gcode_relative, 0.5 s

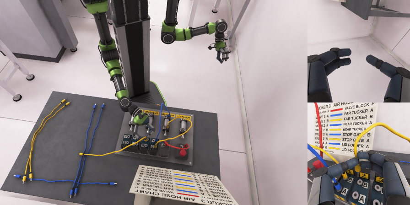R 674 -211 169, 98 -19 -10, -19 -98 2, 0, tips 0 -9 126, 12 4 131, -12 8 130. L 383 480 199, 87 -17 -47, -43 21 -88, 31, tips 0 24 129, 12 -24 130, -12 -24 130. Base. Camera 963 -308 1073, -46 22 -86, 39 92 2

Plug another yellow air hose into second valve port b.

T1 G91 G1 X4.4 Y-0.8 Z-9.8
T2 G91 G1 X0.4 Y-0.3 Z0.0 A0.0 B0.0 C0.0 S31.1
